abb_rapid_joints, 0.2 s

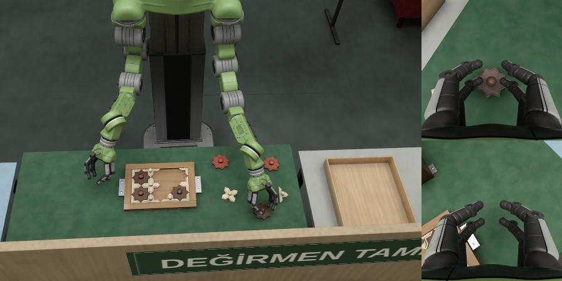R joints 10 -24 83 58 135 98 -98, 586 -355 108, 51 -35 -79, -57 -82 0, 28, tips 18 -22 146, 18 22 146, -18 22 146, -18 -22 146. L joints 7 15 41 53 148 80 -99, 740 314 55, 63 23 -75, 34 -94 0, 32, tips 18 24 147, 18 -24 147, -18 -24 147, -18 24 147. Torso joints 683. Base. Camera 1506 -63 1674, -56 10 -82, 9 99 5
T_ROB_R: MoveAbsJ [10.5,-24.2,83.4,57.8,135.3,98.1,-98.2], vmax, fine, tool0;
T_ROB_R: g_MoveTo 28.1;
T_ROB_R: Set_thumb [18.4,-21.9,146.3];
T_ROB_R: Set_index [18.4,22.2,146.1];
T_ROB_R: Set_middle [-18.4,22.1,146.5];
T_ROB_R: Set_ring [-18.4,-22.2,146.3];
T_ROB_L: MoveAbsJ [6.8,15.0,40.8,52.7,147.9,79.9,-99.2], vmax, fine, tool0;
T_ROB_L: g_MoveTo 32.3;
T_ROB_L: Set_thumb [18.4,24.1,146.9];
T_ROB_L: Set_index [18.4,-24.2,146.8];
T_ROB_L: Set_middle [-18.4,-24.4,146.8];
T_ROB_L: Set_ring [-18.4,24.1,146.5];
Set_torso [682.7];
Set_base [0.0,0.0,0.0];

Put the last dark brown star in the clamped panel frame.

T_ROB_R: Set_thumb [18.4,-22.1,146.1];
T_ROB_R: Set_index [18.4,22.3,146.1];
T_ROB_R: Set_middle [-18.4,21.6,146.0];
T_ROB_R: Set_ring [-18.4,-22.3,146.4];
T_ROB_L: MoveAbsJ [6.8,14.7,39.6,52.6,148.5,77.9,-98.2], vmax, fine, tool0;
T_ROB_L: g_MoveTo 21.8;
T_ROB_L: Set_thumb [18.4,18.1,146.9];
T_ROB_L: Set_index [18.4,-19.2,146.8];
T_ROB_L: Set_middle [-18.4,-20.2,146.8];
T_ROB_L: Set_ring [-18.4,19.1,146.5];
